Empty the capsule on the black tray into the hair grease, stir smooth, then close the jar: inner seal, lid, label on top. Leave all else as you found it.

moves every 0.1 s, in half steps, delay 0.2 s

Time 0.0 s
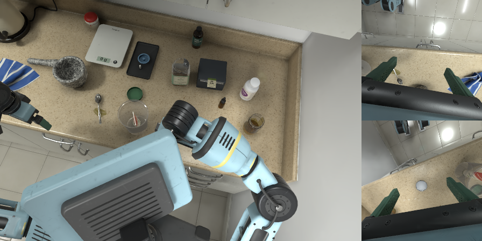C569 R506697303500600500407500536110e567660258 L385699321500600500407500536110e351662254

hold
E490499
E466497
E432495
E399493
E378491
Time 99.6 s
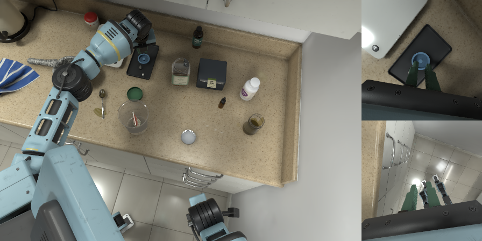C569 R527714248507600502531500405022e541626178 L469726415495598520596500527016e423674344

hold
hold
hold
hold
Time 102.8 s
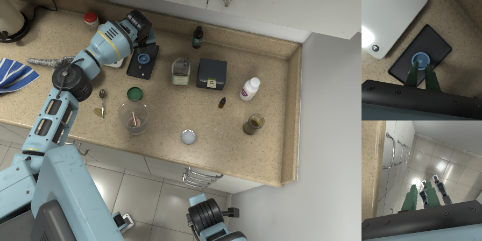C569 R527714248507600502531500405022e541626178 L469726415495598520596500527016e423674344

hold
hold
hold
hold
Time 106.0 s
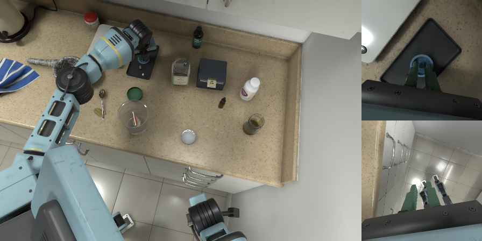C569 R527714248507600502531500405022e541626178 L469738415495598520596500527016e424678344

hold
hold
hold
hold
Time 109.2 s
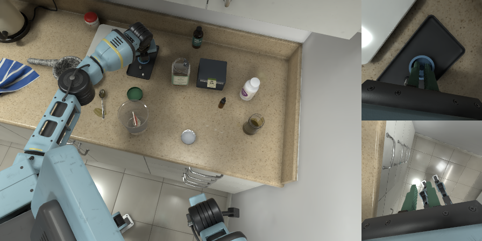C569 R527714248507600502531500405022e541626178 L469741415494598520596500527011e425680344

L500500500500500500497
L500500500500500500497
hold
hold
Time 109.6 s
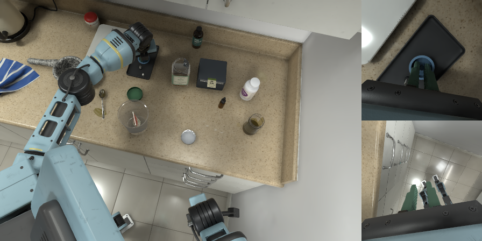C569 R527714248507600502531500405022e541626178 L469741415494598520596500527011e425680344

hold
hold
hold
hold
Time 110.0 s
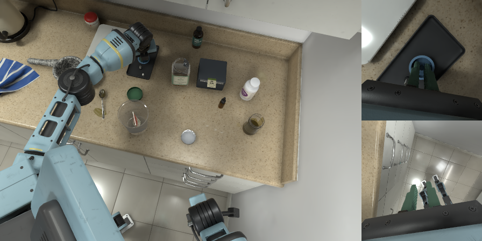C569 R527714248507600502531500405022e541626178 L469741415494598520596500527011e425680344

hold
hold
R500494507500512500500 L500480500
R500486514500526500500 L501458498
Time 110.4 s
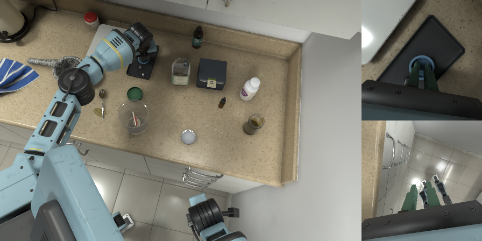C569 R527714248507600502531500405022e541626178 L469741415494598520596500527011e425680344

R499480523500538500500 L507438486500502500500
R498476528500548500500e487496523 L513432466500506500500
R498474528500550500500e492502523 L525440440500510500500
R499476526500548500500e490500522 L535452418499514502500
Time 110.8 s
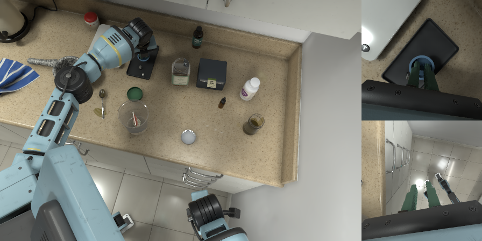C569 R527710252507600501504500400022e538624182 L471729412495598520597500525011e420675345

R500476529500548500500 L545456403499516502500
R499474531499552502500 L548458392497518501500
R499472531500554500500 L549456391498518499500e490482501
R499472531500552500500 L550458389500518500500e503480499
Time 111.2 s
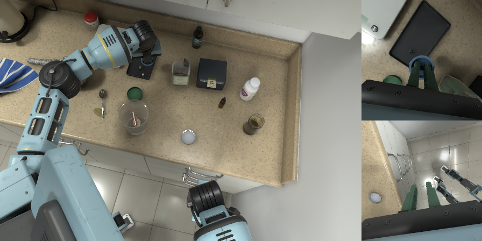C569 R527705258507600498472500404022e535623188 L478720395496598521599500516011e412672346

R501480524500542500500 L550458389499518502500e516484498
R499490516500526500500 L550460389497518501500e526486498
R500494507500512500500 L542466408497516501500
L530476433499512502500
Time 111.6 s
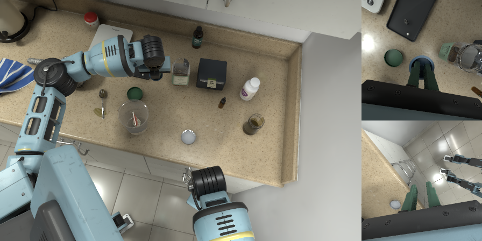C569 R526700264506600496440500420022e531621192 L490710369500598521600500501011e414668345

R500500500 L517488463
hold
L501500498498500499500
hold
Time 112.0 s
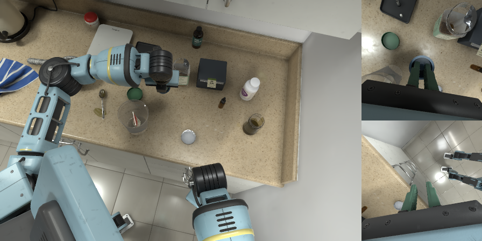C569 R526700264506600496439500421022e530621193 L494706360500598521600501496011e418667345

hold
hold
hold
hold
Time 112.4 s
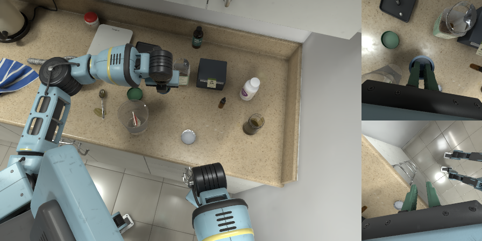C569 R526700264506600496439500421022e530621193 L494706359501598521600500496011e418667345

B501499500
B506494500
B514486500
B523478500
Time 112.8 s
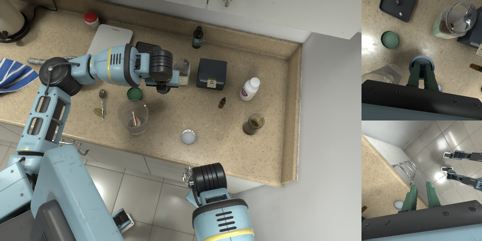C569 R527700264506600496439500421022e532621192 L495706359501598521600500496011e419667345

B529473500
B532469500
B533468500
B532470500
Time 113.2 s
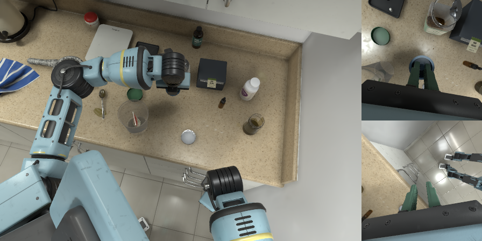C569 R544700261506600496439500421022e547621189 L511707356501598521600500495011e434667342

B528474500
B522479500
B514486501
B506494501
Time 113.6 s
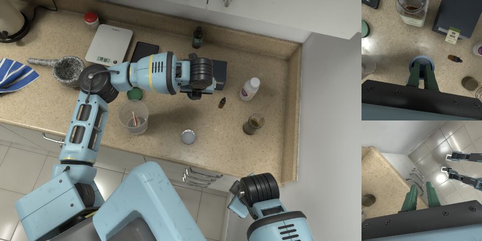C569 R559700258505600496439500421022e564621186 L527706353501598521600500496011e451667339

hold
hold
hold
hold
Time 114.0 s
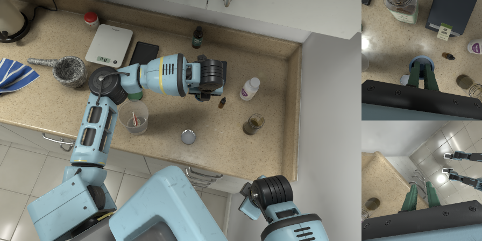C569 R562700257506600496439500421022e566621186 L529706353501598521600500496011e453667338

hold
hold
hold
hold
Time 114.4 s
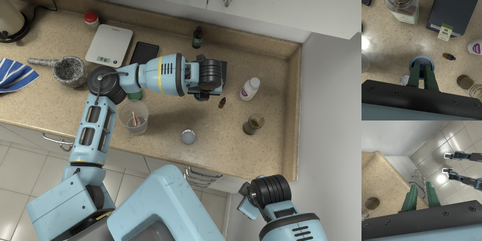C569 R562700257506600496439500421022e566621186 L530706353501598521600500496011e453667338

hold
hold
hold
hold
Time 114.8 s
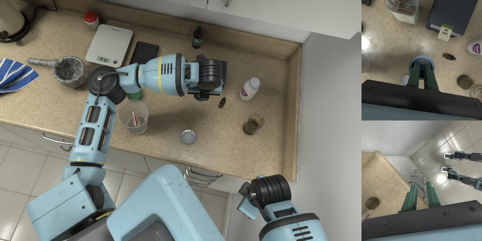C569 R562700257506600496439500421022e566621186 L530706353501598521600500496011e453667338

hold
hold
hold
hold
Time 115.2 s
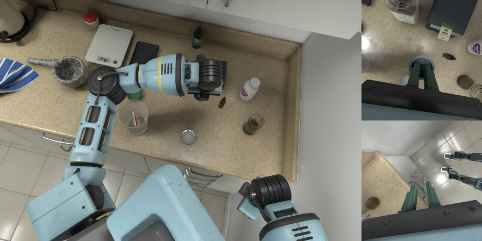C569 R562700257506600496439500421022e566621186 L530706353501598521600500496011e453667338

L530500484500510500500
L562500464500522500500
L591502450500530500500
L605502443500534500500
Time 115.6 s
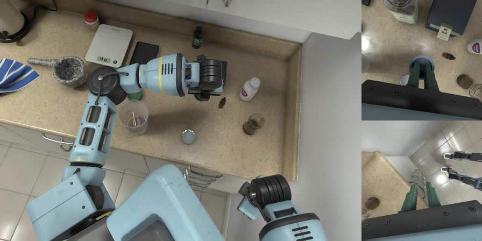C569 R562700257506600496439500421022e566621186 L534706350502598520600500490011e458667337

L611502437500536500500
L613500436501538498500e596490461
L614500437501538498500e594488452
L609500441501536498500e592492446
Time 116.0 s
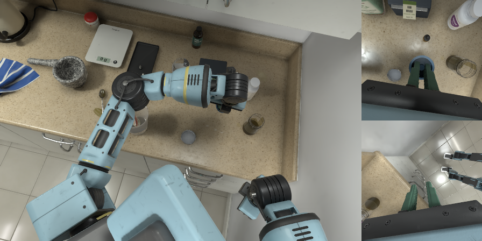C569 R562700257506600496439500421022e566621186 L556707338507598519594500466011e479666330

L585500451501530498500
L559498465501520498500
L530500484501510498500
hold
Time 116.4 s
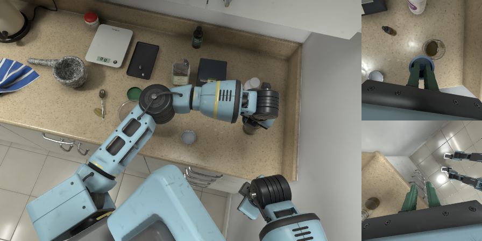C569 R562700257506600496439500421022e566621186 L578707325511598517582501443011e495665320

hold
hold
hold
hold
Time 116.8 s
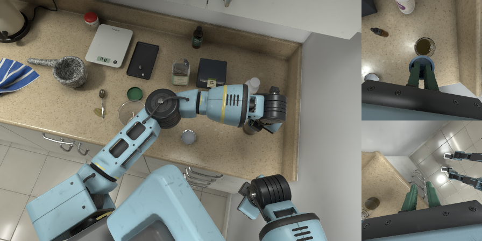C569 R562700257506600496439500421022e566621186 L579707325512598517581500442011e496665319

hold
L500500500
hold
hold
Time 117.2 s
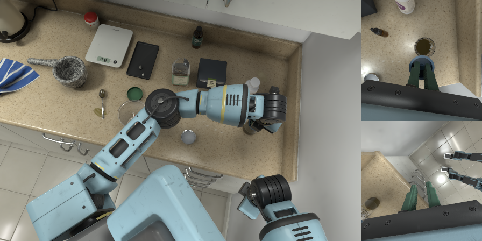C569 R562700257506600496439500421022e566621186 L579707325512598517581500442011e496665319

hold
hold
hold
hold
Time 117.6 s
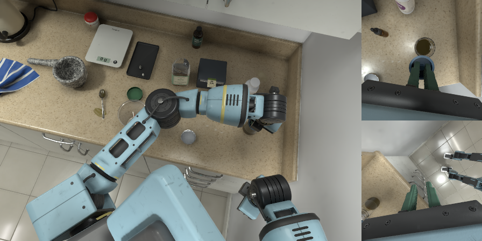C569 R562700257506600496439500421022e566621186 L579707325512598517581500442011e496665319

hold
hold
hold
hold
